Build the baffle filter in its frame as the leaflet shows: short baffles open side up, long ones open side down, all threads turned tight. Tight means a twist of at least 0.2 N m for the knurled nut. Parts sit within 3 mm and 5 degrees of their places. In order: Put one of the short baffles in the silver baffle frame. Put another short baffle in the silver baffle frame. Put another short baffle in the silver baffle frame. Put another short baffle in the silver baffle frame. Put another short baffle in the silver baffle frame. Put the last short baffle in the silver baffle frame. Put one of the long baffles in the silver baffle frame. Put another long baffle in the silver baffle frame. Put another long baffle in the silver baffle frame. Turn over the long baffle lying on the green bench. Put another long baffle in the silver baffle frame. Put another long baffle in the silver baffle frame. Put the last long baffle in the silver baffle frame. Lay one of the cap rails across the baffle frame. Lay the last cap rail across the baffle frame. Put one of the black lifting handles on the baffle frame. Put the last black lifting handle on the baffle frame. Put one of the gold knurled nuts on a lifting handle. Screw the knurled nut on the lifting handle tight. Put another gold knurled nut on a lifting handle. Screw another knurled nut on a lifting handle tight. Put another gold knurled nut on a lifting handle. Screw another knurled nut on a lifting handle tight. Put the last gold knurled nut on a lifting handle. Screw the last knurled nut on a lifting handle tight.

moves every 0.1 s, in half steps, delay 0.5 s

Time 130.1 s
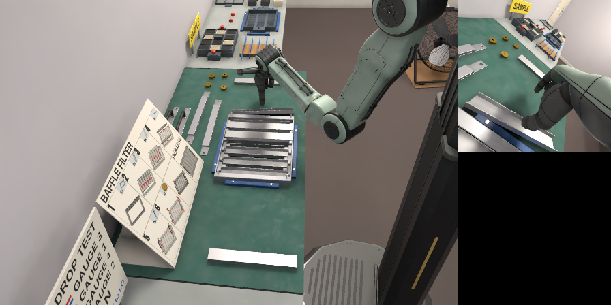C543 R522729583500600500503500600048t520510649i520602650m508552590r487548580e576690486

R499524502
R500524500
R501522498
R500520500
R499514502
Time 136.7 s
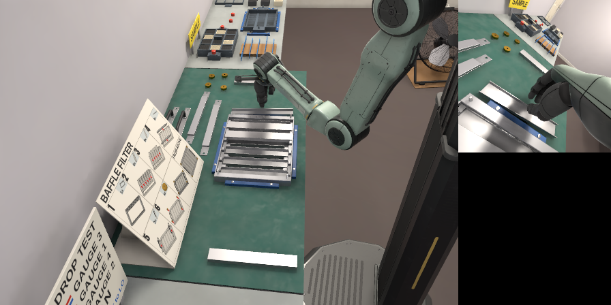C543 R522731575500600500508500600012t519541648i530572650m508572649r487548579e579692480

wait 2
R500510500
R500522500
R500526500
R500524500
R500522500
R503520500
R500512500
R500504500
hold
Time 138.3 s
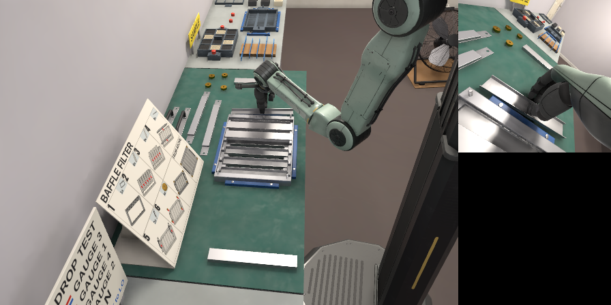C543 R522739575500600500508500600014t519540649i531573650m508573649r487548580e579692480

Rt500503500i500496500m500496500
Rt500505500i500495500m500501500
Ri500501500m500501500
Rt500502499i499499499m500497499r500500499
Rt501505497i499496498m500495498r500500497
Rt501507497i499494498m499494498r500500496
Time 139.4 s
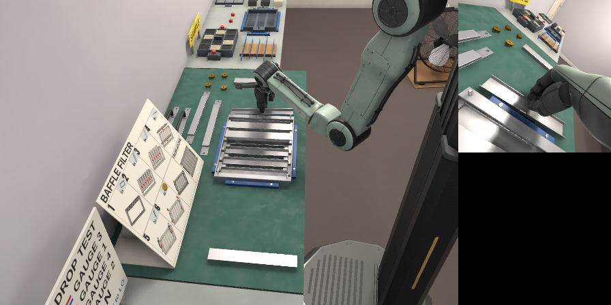C543 R522739575500600500508500600000t520549648i530567650m508567650r487549579e579692480

R500482500r500501497
R501472513
R503472537500502500500t500508497r500501497
R508484555500504500500
R511504564
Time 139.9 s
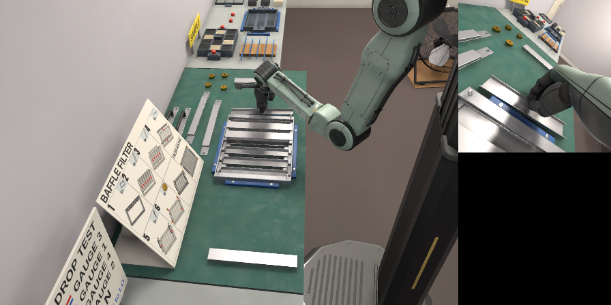C543 R522739575500600500508500600000t520549648i531566650m508566650r487549573e579692480

R509518553500502500500r500501499
R504524530
R500522510
hold
hold
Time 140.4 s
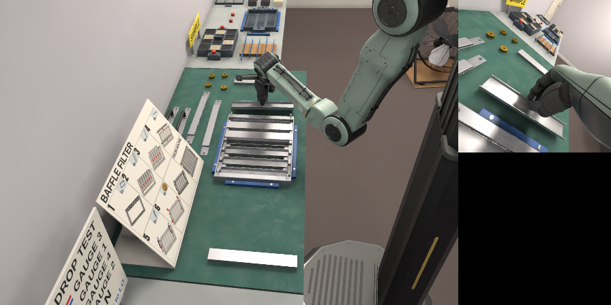C543 R523734582500600500509500600000t519549648i531566649m508566649r487550569e577691485

hold
hold
R500500500t500504499i500498499m500498499
Rt501500500i500500501m500499500
R502500501500502500500t500499500i500501500m500501500
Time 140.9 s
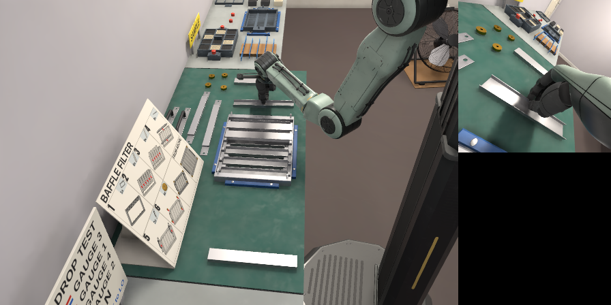C543 R524739590500600500510500599000t519549648i531566649m508566649r487551568e575689490

R500500503
R500500503t500499500i500501500m500502500
R500498503i500502500m500502500
R500494503t500495500i500505500m500505500r500500501
R500486500500498500500t500493500r500498505
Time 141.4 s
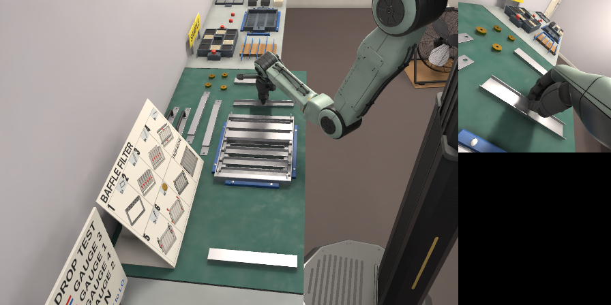C543 R524739590500600500510500599000t519548648i531566650m508566650r487551568e575689489

R500474500i500504500m500504500r500497508
R500468500t500497500r500498508
R500478500r500499506
Rr500500504
hold
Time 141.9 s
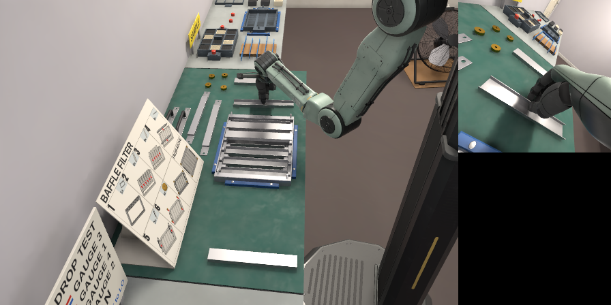C543 R524739591500600500511500599004t519545648i531569650m508569649r487551568e574689490

hold
hold
Rt500494502i500508503m500496497
Rt499479503i498525504m499484483
Rt500461502i495538502m499477461
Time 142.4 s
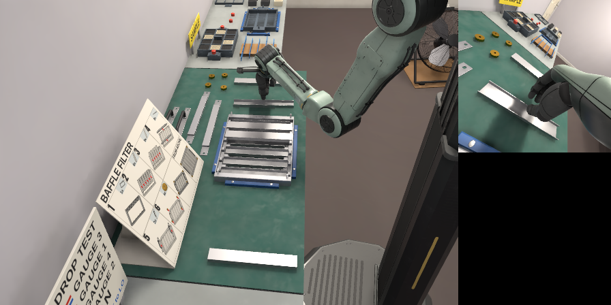C543 R524733591500600500510500599014t520540648i531572650m508573649r487548578e574689490

Rt500457498i491540497m499485450
Rt501469496i492527495m501497462
Ri494513496
Rm501502494
hold
R497498500t500501500i500494501
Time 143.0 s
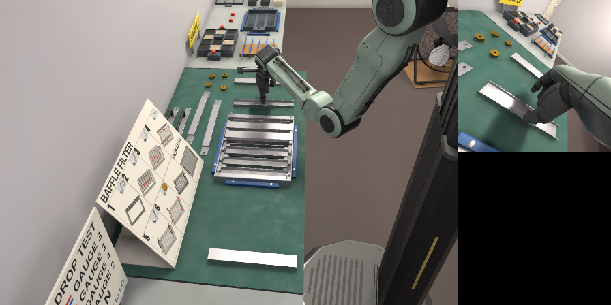C543 R524733591500600500510500599050t519510652i527606654m506551618r487548579e574689491

R482488497t500505501i500490502
R463480496t500508501i500489501
R439484496t500510500i500490500
R420494495t500510500i500490500
R421500493t500510500i500490500
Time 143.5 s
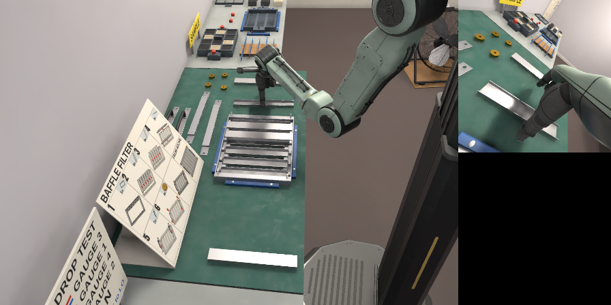C543 R524733591500600500510500599082t520488648i520625648m508553590r487548579e574689490

R433502494t500510500i500490500
R453506496t500511500i500489500
R472510497t500511500i500489500
R490508497t500511500i500495500
Rt500511500i500495500
